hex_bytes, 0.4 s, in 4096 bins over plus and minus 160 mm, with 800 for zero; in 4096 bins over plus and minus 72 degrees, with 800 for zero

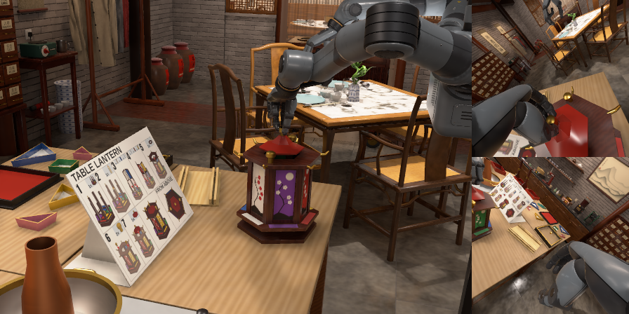R 298 312 1879, 0 100 0, -100 0 -9, 41, tips 17 18 123, 26 75 125, 6 75 125, -13 40 66. L 143 406 1399, 1 100 2, 25 2 -97, 12, tips 16 -33 123, 25 -62 125, 6 -61 124, -14 -42 57. Base. Camera 712, 1 33 94, 100 -3 0

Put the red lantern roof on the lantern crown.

80080080080080080091D8008008008008008008008008008008008007F67FD86C800800800FFF800800800800800800800800800800800800800800800
